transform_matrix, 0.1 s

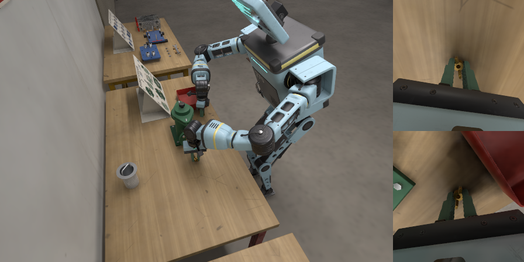R 428 -139 793, 1 -1 -100, -49 -87 0, 17. L 569 200 794, 0 0 -100, 98 -17 0, 17. Base. Camera 729 922 1703, -17 -70 -69, -96 28 -5
right matrix: 0.870 -0.493 0.009 0.428 -0.493 -0.870 -0.009 -0.139 0.013 0.003 -1.000 0.793; gripper: 0.017
left matrix: 0.174 0.985 -0.002 0.569 0.985 -0.174 0.002 0.200 0.002 -0.002 -1.000 0.794; gripper: 0.017
base: 0.000 0.000 0.000

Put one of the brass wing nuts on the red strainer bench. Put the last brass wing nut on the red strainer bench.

right matrix: 0.870 -0.493 0.001 0.428 -0.493 -0.870 -0.009 -0.139 0.005 0.007 -1.000 0.791; gripper: 0.036
left matrix: 0.174 0.985 -0.002 0.569 0.985 -0.174 0.002 0.200 0.002 -0.002 -1.000 0.792; gripper: 0.036
